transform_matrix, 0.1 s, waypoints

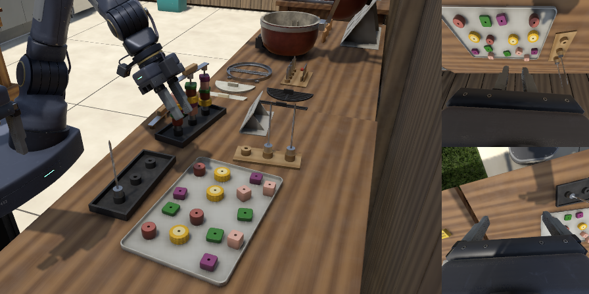R 422 -201 252, 0 0 -100, 0 100 0, 110. L 540 177 206, 57 -1 -82, 2 100 0, 26. Base. Camera 1011 -494 627, -41 74 -54, 88 48 0
right matrix: -1.000 0.000 -0.001 0.422 0.000 1.000 0.000 -0.201 0.001 0.000 -1.000 0.252; gripper: 0.110
left matrix: -0.820 0.025 0.572 0.540 0.020 1.000 -0.014 0.177 -0.572 0.000 -0.820 0.206; gripper: 0.026
base: 0.000 0.000 0.000

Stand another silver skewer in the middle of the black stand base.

left matrix: -0.821 -0.026 0.570 0.593 -0.022 1.000 0.015 0.255 -0.571 0.000 -0.821 0.207
base: 0.000 0.000 -0.001
